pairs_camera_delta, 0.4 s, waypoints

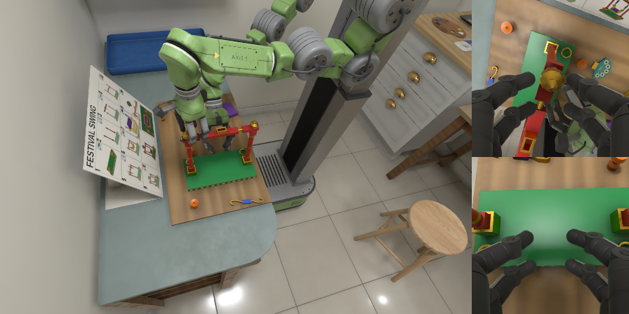R -62 -35 883, 9 91 41, -96 18 -21, 34, tips 18 -25 146, 18 25 147, -18 25 146, -18 -25 146. L -127 -74 696, -8 54 84, -53 -73 42, 32, tips 19 24 147, 18 -24 147, -18 -24 147, -18 23 147. Base. Camera 813, 8 -54 -84

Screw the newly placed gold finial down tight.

R: position x=+0 y=+0 z=+0 grip=-1 thumb thumb_x=+0 thumb_y=-1 thumb_z=+0 index index_x=+0 index_y=+0 index_z=-1 middle middle_x=+0 middle_y=+0 middle_z=+0 ring ring_x=+0 ring_y=+1 ring_z=+0 | L: position x=-2 y=-2 z=+1 rotation rx=+0.0 ry=+0.1 rz=+0.2 grip=+1 thumb thumb_x=+0 thumb_y=+1 thumb_z=+0 index index_x=+0 index_y=+0 index_z=+0 middle middle_x=+0 middle_y=+0 middle_z=+0 ring ring_x=+0 ring_y=+0 ring_z=+0 | base forward=+0 left=+0 turn_left=+0.0
